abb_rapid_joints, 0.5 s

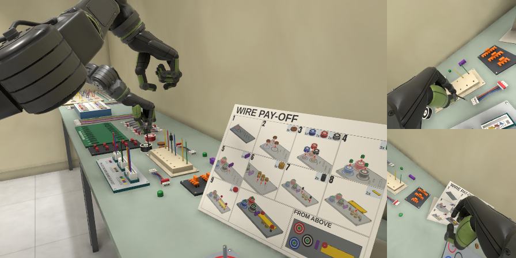R joints 113 47 -80 103 -100 92 -125, 502 -194 326, 0 0 -100, 100 0 0, 7, tips 17 31 107, 18 62 108, 7 44 74, -10 40 66, -21 39 60. L joints 110 40 -112 102 64 -59 72, 573 155 155, 8 -2 -100, -100 2 -8, 0, tips 15 -38 125, 17 -51 126, 6 -44 71, -10 -41 62, -21 -39 57. Torso joints 356. Base. Camera 240 -896 424, 42 87 -24, 89 -45 -5
T_ROB_R: MoveAbsJ [112.8,47.0,-79.7,103.1,-99.7,91.9,-124.8], vmax, fine, tool0;
T_ROB_R: g_MoveTo 7.1;
T_ROB_R: Set_thumb [17.1,30.9,106.5];
T_ROB_R: Set_index [17.8,62.4,107.6];
T_ROB_R: Set_middle [6.6,43.5,73.8];
T_ROB_R: Set_ring [-10.2,40.1,65.9];
T_ROB_R: Set_little [-21.2,39.1,59.5];
T_ROB_L: MoveAbsJ [110.5,40.2,-112.2,102.3,63.6,-58.5,72.2], vmax, fine, tool0;
T_ROB_L: g_MoveTo 0.0;
T_ROB_L: Set_thumb [14.8,-38.0,125.0];
T_ROB_L: Set_index [17.1,-51.4,125.7];
T_ROB_L: Set_middle [5.8,-43.9,70.9];
T_ROB_L: Set_ring [-10.3,-41.0,62.3];
T_ROB_L: Set_little [-21.4,-39.4,56.8];
Set_torso [355.5];
Set_base [0.0,0.0,0.0];

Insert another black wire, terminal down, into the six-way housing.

T_ROB_R: MoveAbsJ [112.8,46.9,-79.8,102.9,-99.8,91.8,-124.9], vmax, fine, tool0;
T_ROB_R: g_MoveTo 7.4;
T_ROB_R: Set_thumb [17.0,30.8,106.6];
T_ROB_R: Set_index [17.4,62.4,107.5];
T_ROB_R: Set_middle [6.6,43.9,73.2];
T_ROB_R: Set_ring [-10.3,40.0,65.9];
T_ROB_R: Set_little [-21.5,39.1,59.1];
T_ROB_L: MoveAbsJ [112.0,45.3,-112.8,120.3,57.7,-65.5,84.1], vmax, fine, tool0;
T_ROB_L: Set_thumb [16.4,-42.9,123.7];
T_ROB_L: Set_index [17.3,-47.9,124.1];
T_ROB_L: Set_middle [5.8,-43.9,71.4];
T_ROB_L: Set_ring [-10.4,-41.2,62.1];
T_ROB_L: Set_little [-21.0,-39.4,57.3];
Set_base [0.0,0.1,0.0];
